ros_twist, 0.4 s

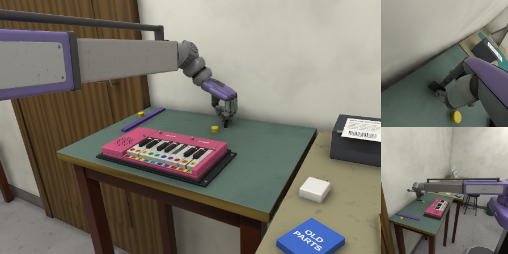R 868 -150 883, 0 -1 -100, 15 -99 1, 0, tips 19 41 122, 19 62 122, 7 36 87, -9 32 78, -18 32 70. Base. Camera 31 -453 1214, 83 42 -37, 43 -90 -7

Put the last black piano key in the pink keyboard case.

twist: {linear: {x: 0.000, y: 0.001, z: 0.012}, angular: {x: 0.00, y: 0.00, z: 0.00}}
gripper: {position: 0.000}
thumb: {thumb_x: 0.000, thumb_y: -0.004, thumb_z: -0.001}
index: {index_x: 0.000, index_y: 0.000, index_z: 0.000}
middle: {middle_x: 0.000, middle_y: 0.000, middle_z: 0.000}
ring: {ring_x: 0.000, ring_y: 0.000, ring_z: 0.000}
little: {little_x: 0.000, little_y: 0.000, little_z: 0.000}
cmd_vel: {linear: {x: 0.000, y: 0.000}, angular: {z: 0.000}}
